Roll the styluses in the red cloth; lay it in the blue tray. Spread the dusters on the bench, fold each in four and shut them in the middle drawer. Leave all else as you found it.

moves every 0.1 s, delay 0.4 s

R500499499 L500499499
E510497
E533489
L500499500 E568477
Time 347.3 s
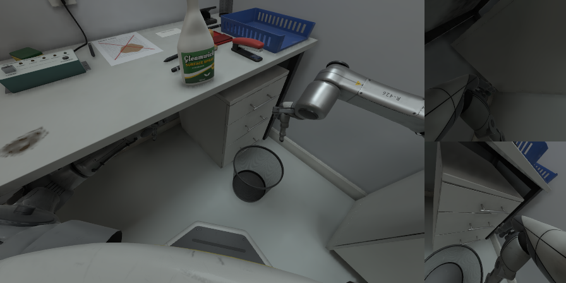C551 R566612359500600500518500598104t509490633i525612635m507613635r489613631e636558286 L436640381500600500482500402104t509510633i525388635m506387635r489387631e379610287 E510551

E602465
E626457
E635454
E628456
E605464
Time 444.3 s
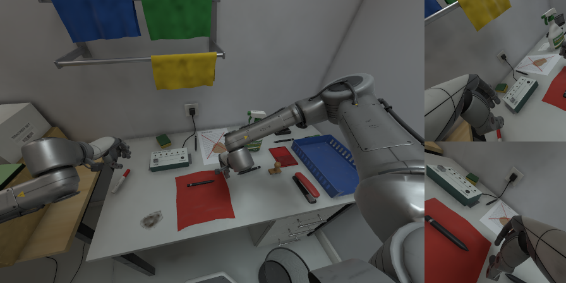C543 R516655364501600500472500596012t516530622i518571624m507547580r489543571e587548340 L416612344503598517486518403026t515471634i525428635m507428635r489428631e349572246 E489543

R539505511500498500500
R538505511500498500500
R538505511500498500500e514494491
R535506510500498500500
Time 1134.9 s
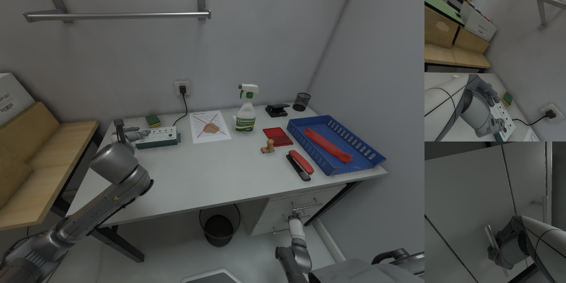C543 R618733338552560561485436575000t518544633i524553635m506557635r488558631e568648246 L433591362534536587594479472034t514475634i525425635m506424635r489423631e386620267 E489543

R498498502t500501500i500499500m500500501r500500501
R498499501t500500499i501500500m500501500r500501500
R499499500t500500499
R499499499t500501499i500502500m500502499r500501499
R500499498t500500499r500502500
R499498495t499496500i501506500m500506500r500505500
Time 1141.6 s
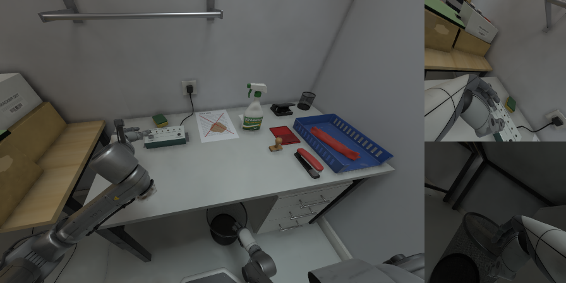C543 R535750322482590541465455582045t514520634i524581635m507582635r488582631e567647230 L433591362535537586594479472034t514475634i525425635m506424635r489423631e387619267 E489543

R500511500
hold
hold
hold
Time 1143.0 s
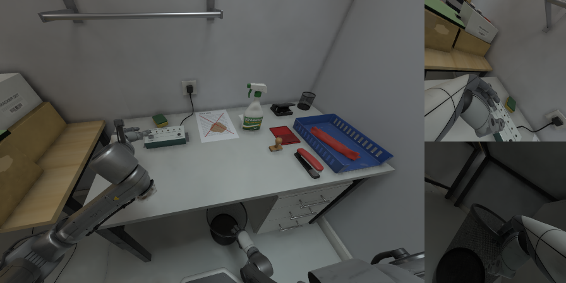C543 R535760322483590541465456582036t514525634i524578635m507577635r488578631e561649246 L433591362535537586594479471034t514475634i525425635m506424635r489423631e387619267 E489543

Rt501504500i500496500m500495500r500496500
Rt501504500i500496500m500495500r500496500
Rt501504500i500496500m500495500r500496500
Rt501504500i500496500m500495500r500496500
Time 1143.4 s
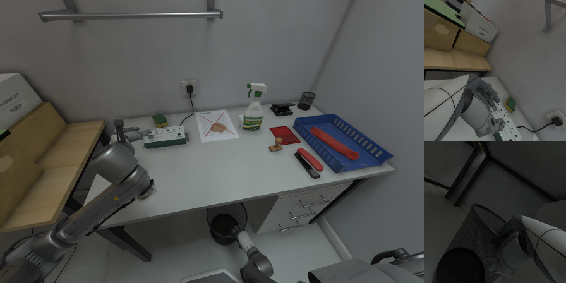C543 R535760322483590541465456582026t515529634i524573635m506571635r488573631e561649246 L433591362535537586594479472034t514475634i525425635m506424635r489423631e387619267 E489543

Rt501504500i500496500m500495500r500496500
Rt501504500i500496500m500495500r500496500
Rt501504500i500496500m500495500r500501500
Rt501504500i500495500m500495500r500501500
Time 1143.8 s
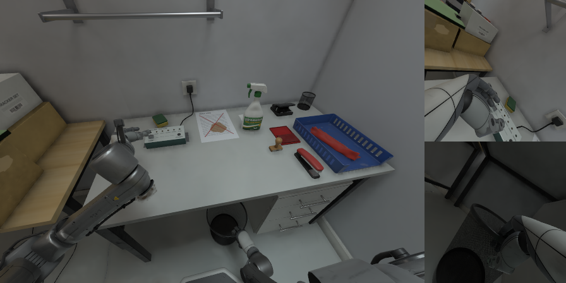C543 R535760322483590541465456582015t516534634i524568635m506565635r488568631e561649246 L433591362535537586594479471034t514475634i525425635m506424635r489423631e387619267 E489543

Rt501504500i500495500m500500499
Rt501504500i500495500
Rt500500499i500499500m500497499
Rt501510496i499494497m500493498r500498499
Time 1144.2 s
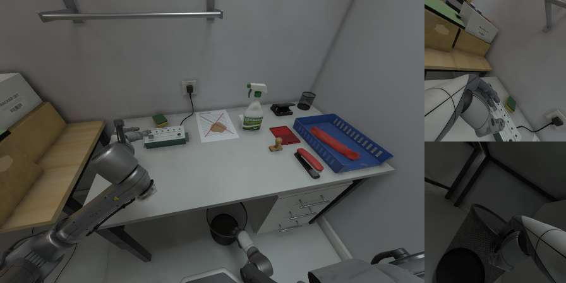C543 R535760322482590541465456582005t517539634i524563635m507559636r488565631e561649246 L433591362535537586594479471034t514475634i525425635m506424635r489423631e387619267 E489543

Rt502521491i498488494m499490497r500497499
Rt503528488i497484493m499490495r500496499
Rt503526488m499490495
R500499500t502525488
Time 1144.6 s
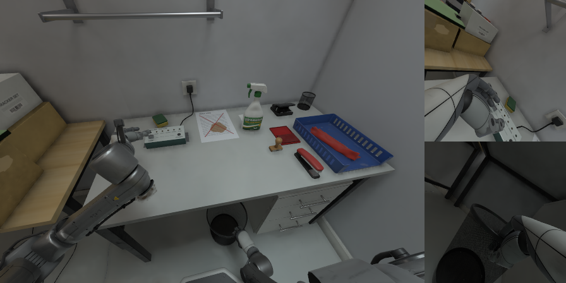C543 R535760322483590541465456582001t517542634i525560636m507559635r488566631e561649246 L433591362535537586594479471034t514475634i525425635m506424635r489423631e387619267 E489543

R500499500500500500500t502525488r500497499
R500495499t502525488
R501491498t502525488
R502489497t502525488r500497499
R502488497t502525488i498485493
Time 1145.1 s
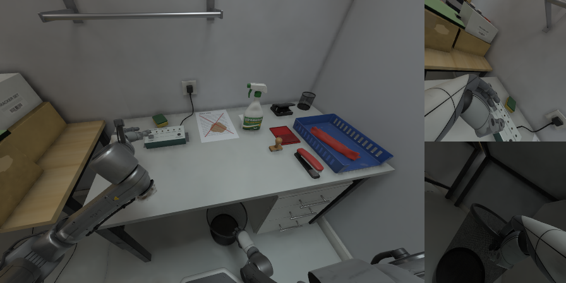C543 R535761322483590540464456582000t518544633i524558635m506557636r488565631e561649246 L433591362535537586594479471034t514475634i525425635m506424635r489423631e387619267 E489543

R501487497t502525488
R502487496t502525488
R505491488502501501500t502526488
R508495480t502526488i498486494
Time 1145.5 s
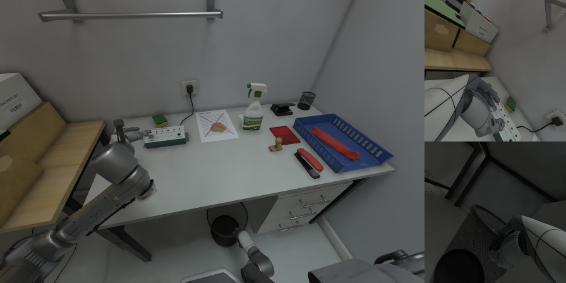C543 R536758322483590540464457583000t518544633i524558635m506557636r488564631e564649241 L433591362535537586594479471034t514475634i525425635m506424635r489423631e386619267 E489543

R511497475502502501500t502526488r500496499
R512497474502502501500t502526488
R512497474502502501500t502526488
R511498475502502501500t502526488r500495498
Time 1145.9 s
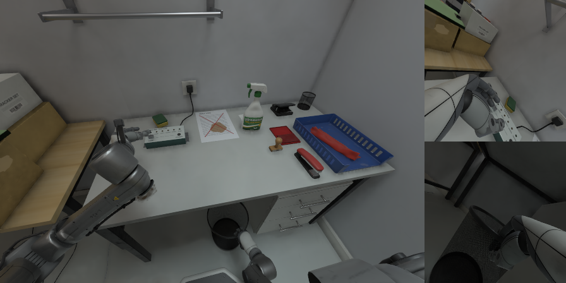C543 R537754318483590540465457583000t517543633i524558635m506557636r488564631e566648233 L433591362535537586594479471034t514475634i525425635m506424635r489423631e386619267 E489543

R511498475502502501500t502526488
R511498475502502501500t502526488
R511498475502502500500t502526488
R512498475502502500500t501526488
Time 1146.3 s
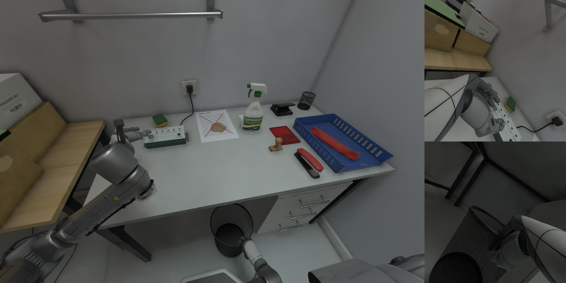C543 R542754308484590540467457584000t517543633i525558635m506557636r488564631e569646225 L433591362535537586594479471034t514475634i525425635m506424635r489423631e386619267 E489543

R514498478502503501500t501526488
R516498481502503501500t501526488i497487494
R517498483502504501500t501526488
R517498483501504501500t501526489m500492496
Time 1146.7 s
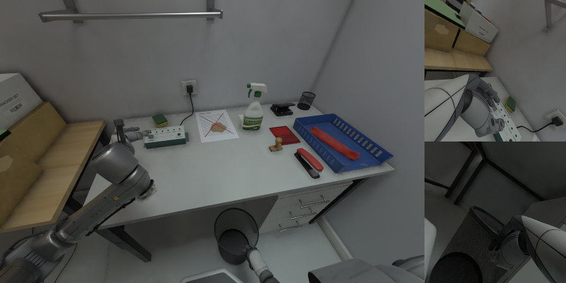C543 R546754298486590541470457585000t517543633i525558635m506557636r488564631e570644218 L433591362535537586594479471034t514475634i525425635m506424635r489423631e386619267 E489543

R517498483501504500500t501526489
R518498482502504500500t501526489i499486494
R518498483502504500500t501526489
R518499483502504501500t501526488
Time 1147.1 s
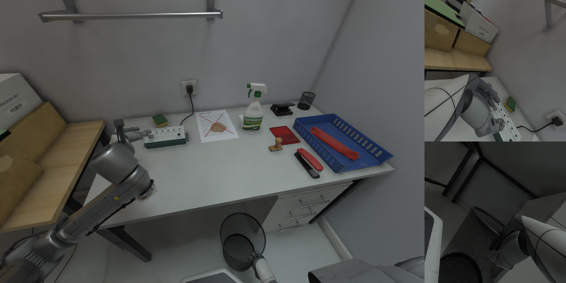C543 R553754290487590542474456586000t517543633i523558635m506556636r488563631e572642212 L433591362535537586594479471034t514475634i525425635m506424635r489423631e386619267 E489543

R518499483502504501500t501526488
R518498483502504500500t501526488
R517498484502505500500t501526488
R516498485502505500500t501526488
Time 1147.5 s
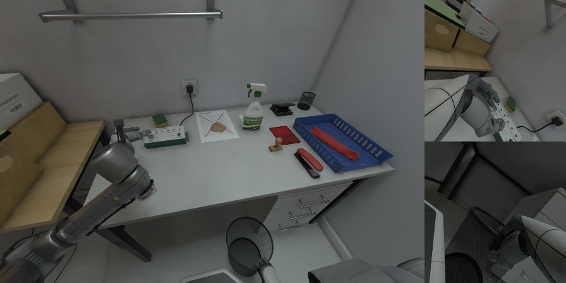C543 R560754283490590542479457588000t517543634i525558635m507557636r488564631e573641208 L433591362535537586594479471034t514475634i525425635m506424635r489423631e386619267 E489543

R515498486502506500500t501526488
R516498486501506500500t501526488
R516498485501506500500t501526488
R516498485502506500500t501526488
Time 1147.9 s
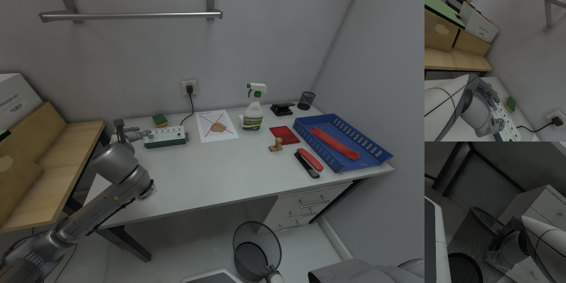C543 R567754277492590543484457589000t517543633i525558635m507557636r488564631e575639206 L433591362535537586594479471034t514475634i525425635m506424635r489423631e386619268 E489543

R515498486502506500500t501526489
R516498486502506500500t501526489r501495498
R516498486502506500500t501526489
R516498486502506500500t501526488
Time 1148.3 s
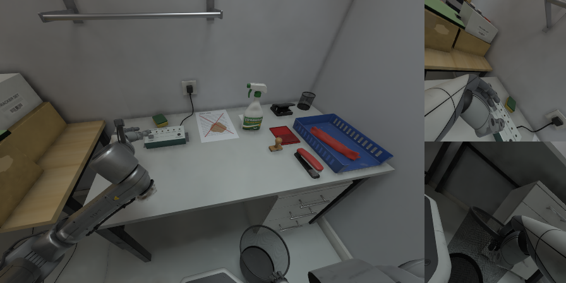C543 R574754271496590543491457590000t517543633i525558635m507557636r488564631e575638203 L433591362535537586594479472034t514475634i525425635m506424635r489423631e386619268 E489543

R514499491502506500500t501526488
R513499497502506500500t501526488
R511500501502507500500t501526489i497487495
R511500500502507500500t501526489
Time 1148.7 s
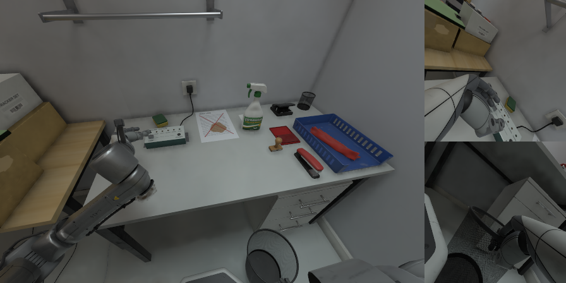C543 R581754266499590543499457590000t517543634i525558635m508557636r489564631e574637201 L433591362535537586594479472034t514475634i525425635m506424635r489423631e386619268 E489543

R511500500501506500500t501525488
R511500500501506500500t501526488
R512500501502507500500t501526488
R512500500502507499500t501525488
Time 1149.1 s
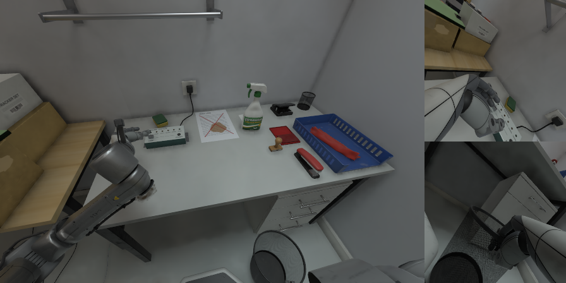C543 R586755264503590544507456590000t517543634i525558635m508557636r489564631e574638202 L433592362534537586594479472034t514475634i525425635m506424635r489423631e386619268 E489543

R512500500502506499500t501526488
R511499499501506499500t501525488r500494497
R507499500t501525489
R502498500502502500500t501525489
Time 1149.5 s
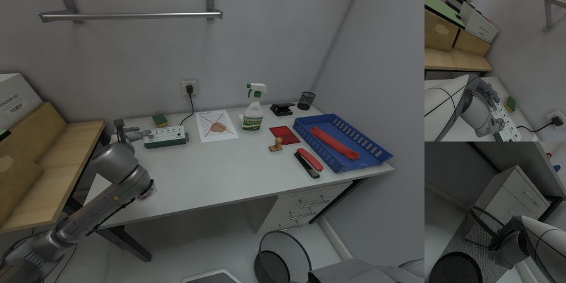C543 R591756265507590543516456589000t517543633i525558635m508557636r489564631e573639203 L433591362534537586594479472034t514475634i525425635m506424635r489423631e386619268 E489543

Rt501525489r499495498
R500498500t501526489
R500499500501500499500t502526489
R501501499t502526489
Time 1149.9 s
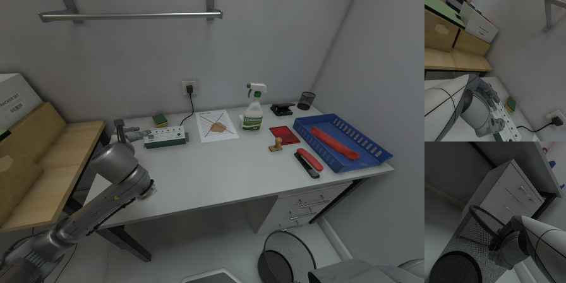C543 R595756265510590542521457588000t517543633i525558635m508557636r489564631e572639204 L433591362534537586594479472034t514475634i525425635m506424635r489423631e386619268 E489543

R501504499t502526489
R502505499t502525489
R501505499t502525488
R501504499t501525488
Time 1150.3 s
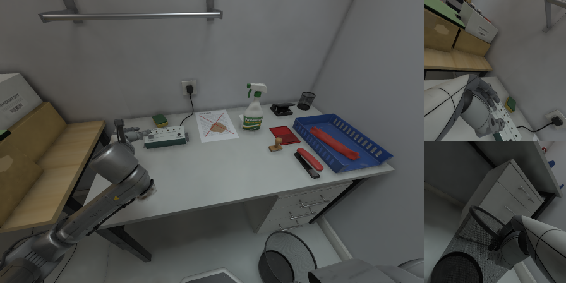C543 R595756265510590542521456587000t517543634i525558635m507557636r488564631e572639205 L433591362534537586594479472034t514475634i525425635m506424635r489423631e386619268 E489543

R500503500501500499500t501525488
R501502500t501525489m498491495
R500502500t501525489
R500502499t501525489
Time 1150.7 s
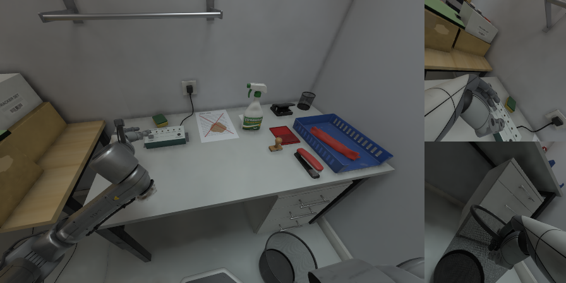C543 R595759264510590543521456587000t517544633i525558635m508557636r488563631e572641209 L433592362534537586594479472034t514475634i525425635m506424635r489423631e386619268 E489543

R500502499t501525489
R500501500t501525489m500492496
Rt501525489
Rt501525489
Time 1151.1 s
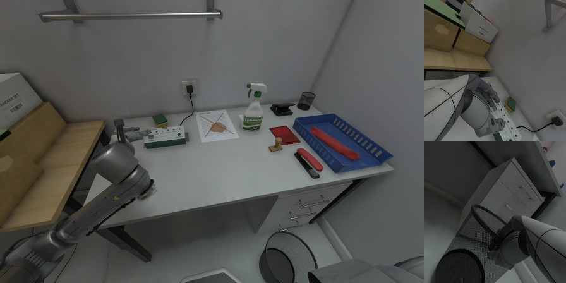C543 R596760264511589543521455587000t517544633i525558635m506557636r488563630e571643213 L433592362535537586594479472034t514475634i525425635m506424635r489423631e386619268 E489543

Rt501525489
R500500500499500500500t501519492i498490496m500494497
Rt500507498i499497499m500498499r500499500
Rt500499500i500501500m500501500r500501500
hold
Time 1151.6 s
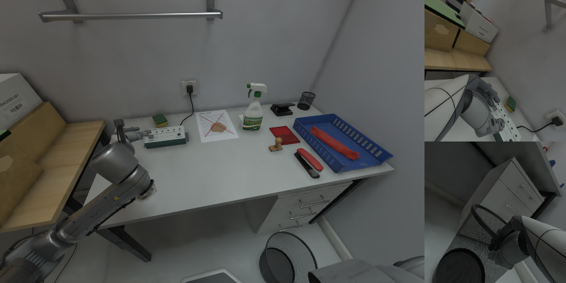C543 R596761264511589543521455587000t517544633i525558635m506557636r488563630e571643215 L433592362535537586594479471034t514475634i525425635m506424635r489423631e386619268 E489543

Rt500499500i500501500m500501500r500501500
Rt500499500r500501500
Rt500497500i500503500m500503500r500503500
Rt499493500i500506500m500508500r500507500
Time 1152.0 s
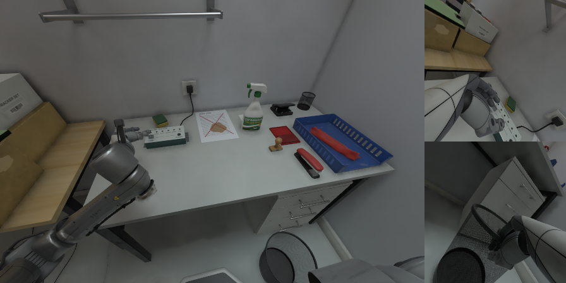C543 R596761264511590542521456588000t517542634i525560635m506558636r488564631e571643214 L433592362535537586594479471034t514475634i525425635m506424635r489423631e386620268 E489543

R500500500t498488500i500510500m500511499r500510500
Rt498488500i500511500m500512499r500511501
Rt498488500i500512500m500512499r500512501
Rt498489500i500511500m500511500r500512500
Ri500508500m500508500
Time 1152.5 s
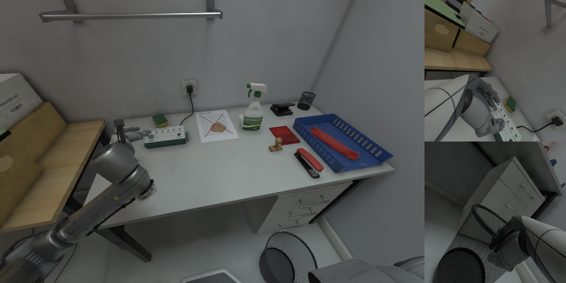C543 R596761264511590543521456587007t517539634i525563635m506562636r488568631e571643214 L433592362535537586594479472034t514475634i525425635m506424635r489423631e386619268 E489543

Rt499496500r500504500
Rm500502500r501500500
Rr500498500
Rr500497500
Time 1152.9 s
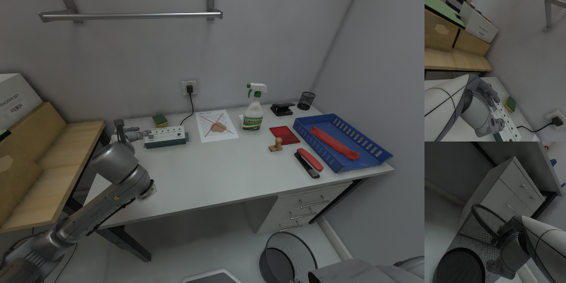C543 R596761264511590543521456587037t514524634i525577635m506577635r488583631e571643214 L433591362535537586594479471034t514475634i525425635m506424635r489423631e386619268 E489543

Rr500497500
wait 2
R500490500r500499500
R500479499
R501471498
R500470499e502479458
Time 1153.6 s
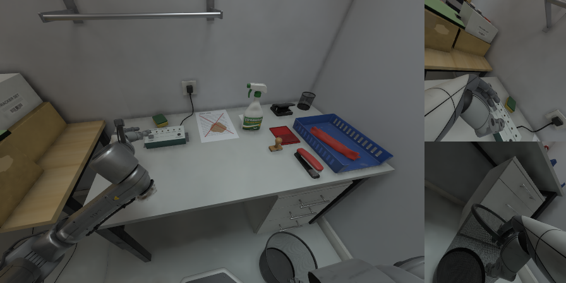C543 R596761264511590543521456587046t514520634i525581635m507582635r489583631e571643214 L433591362535537586594479471034t514475634i525425635m506424635r489423631e386619268 E489543

R500468500
R500467500
R500466500
R500468500
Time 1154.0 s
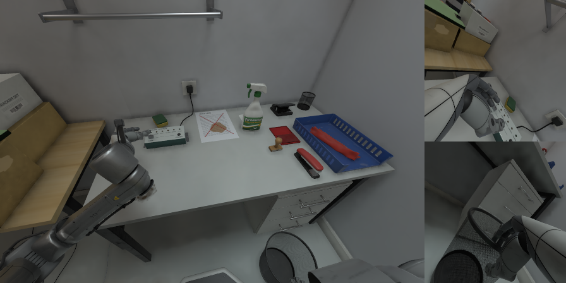C543 R596754264511590542521457588046t514520634i525581635m507582635r489582631e572638202 L433591362535536586594479471034t514475634i525425635m506424635r489423631e386620268 E489543

R500479500
hold
R500499500
hold
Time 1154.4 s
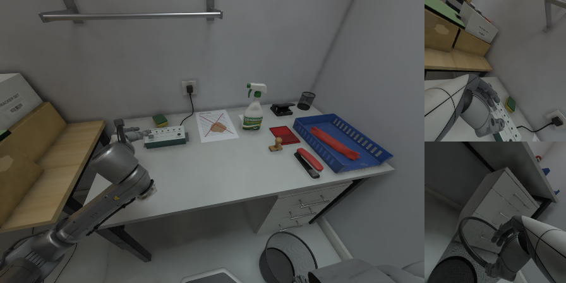C543 R596741264511590542521457588046t514520634i525581635m507582635r489582631e570629187 L433591362534537586594479471034t514475634i525425635m506424635r489423631e386619268 E489543

hold
R500496499e501497500 L500496499e500497500
R500491499e501491500 L500490499e500491500
R501485499e501485501 L500483499e500484500
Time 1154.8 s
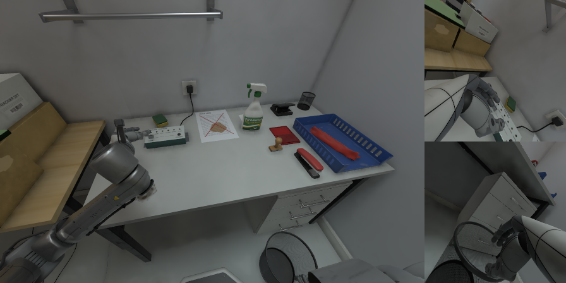C543 R596736264511590542521456588046t514520634i525581635m507582635r489582631e569626183 L433591362535537586594479472034t514475634i525425635m506424635r489423631e386619268 E489543

R501479500e500480500 L501478499e500480500
R500473500e499476497 L501474499e501477502
R500472500e499475496 L500472499e501476503
R500475500e499477498 L500474499e500477502
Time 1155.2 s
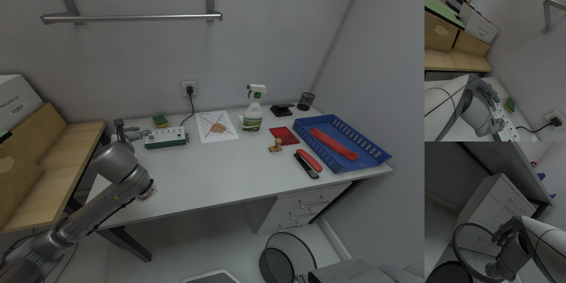C543 R596735264511590543521456587046t514520634i525581635m507582635r489582631e569627182 L433591362535537586594479471034t514475634i525425635m506424635r489423631e386620268 E489543

R500478500e500479500 L500477499e500478500
R500479500e500479500 L501478499e500479500
R500479500e501479501 L500478499e500479499
R500479499e500479501 L501478499e500479499
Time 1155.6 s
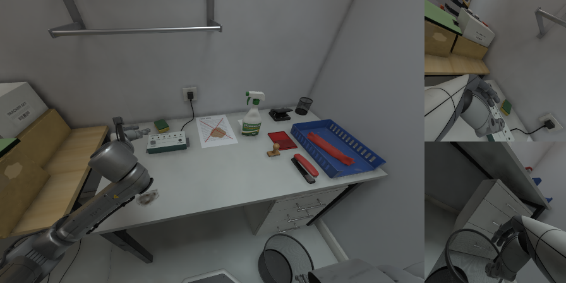C543 R596734264511590542521456587046t514520634i525581635m507582635r489582631e569627181 L433590362535537586594479472034t514475634i525425635m506424635r489423631e387620269 E489543

R500478499e500478501 L500478499e500478499
R500476499e500477499 L500476499e500477500
R500477500e500478500 L500477499e500477500
R500477500e500478500 L501476499e500477500
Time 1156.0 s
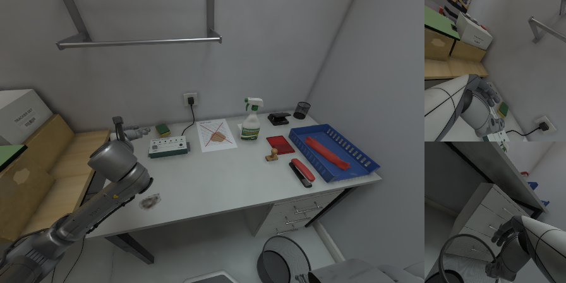C543 R596734265511590543521456587046t514520634i525581635m507582635r489582631e569627181 L433590362535537586594479472034t514475634i525425635m506424635r489423631e387620269 E489543

R500478500e500478501 L501478499e500478499
R500477499e500477500 L500476499e500477500
R500478499e500478501 L500477499e500478499
R500481499e501479503 L500480499e499478498
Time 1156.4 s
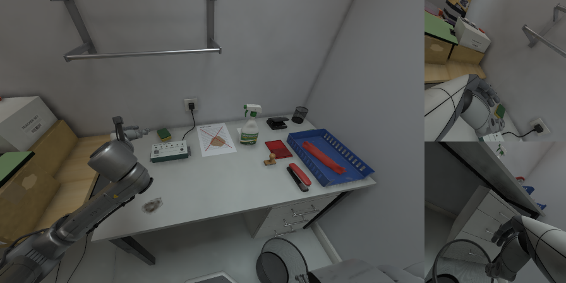C543 R596734264511590543521456587046t514520634i525581635m507582635r489582631e569627181 L433590362535537586594479472034t514475634i525425635m506424635r489423631e387620269 E489543

R500486500e502484505 L501486498e499482496
R501492500e502491503 L500492498e499490497
hold
hold
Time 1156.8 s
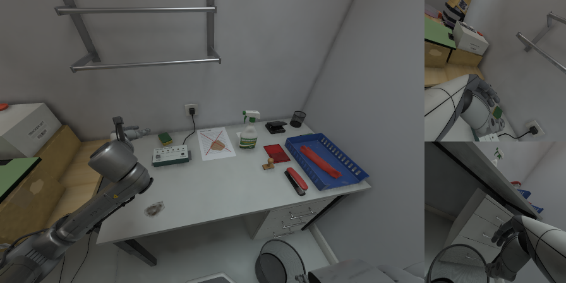C543 R596734264511590543521456587046t514520634i525581635m507582635r489582631e569627182 L433590363535537586594479471034t514475634i525425635m506424635r489423631e387620269 E489543

R500499499
hold
Rt500499500i500502500m500502500r500501500
R501491511503499500500t500498500r500502500
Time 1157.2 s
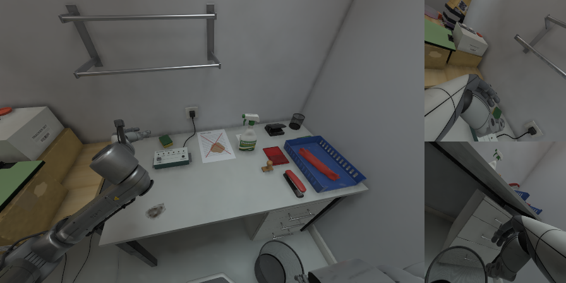C543 R596736265511590543521456587046t514520634i525581635m507582635r489582631e570627183 L433592362534537586594479472034t514475634i525425635m506424635r489423631e386620267 E489543

R501479527508497499500
R502471538510496499500
R502469540511496498500
R502469540511496498500
R502469540512496498500
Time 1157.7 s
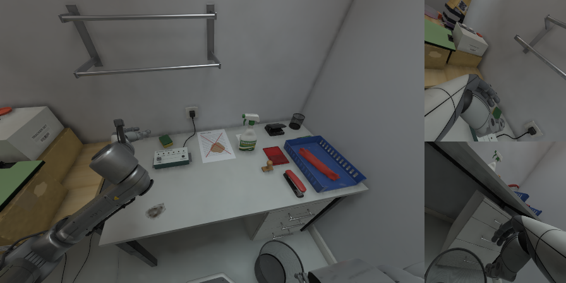C543 R596733268510589545520454586048t513518634i525583635m507583635r489583631e570626183 L433591362535537586594479471034t514475634i525425635m506424635r489423631e386619268 E489543

R502469540512496499500
R502470540512496499500i500501500m500501500r500501500 L501499499
R501467533510496499500t500498500i500503500m500503500r500503500
R500464524508497499500
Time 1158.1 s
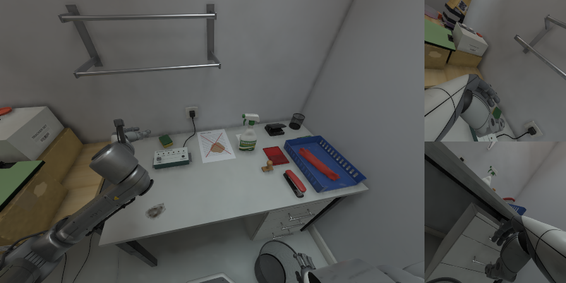C543 R596721285510581558514441580049t513518634i525583635m507583635r489584631e573627184 L433592362534537586594479472034t514475634i525425635m506424635r489423631e386619268 E489543

R499462517506498499500
R498462515505498499500
R498462515505497500500
R499462515506497500500
